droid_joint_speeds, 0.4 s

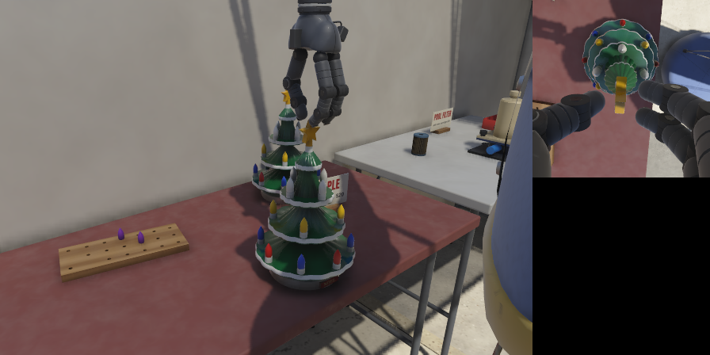R joints 117 59 -123 134 -75 4 0, 543 -341 1096, -1 -1 -100, -95 32 0, 32, tips 0 -28 176, 15 26 178, -15 26 178. Torso joints 838. Base. Camera 157 336 1268, 55 -75 -37, -81 -59 0

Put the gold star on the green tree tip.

[0.26, 0.31, 0.07, 0.21, -0.26, 0.19, -0.08, 0.60, 0.000, -0.020, 0.000, 0.000, 0.019, 0.000, 0.000, 0.020, 0.000, 0.000, 0.000, 0.000, -0.002]
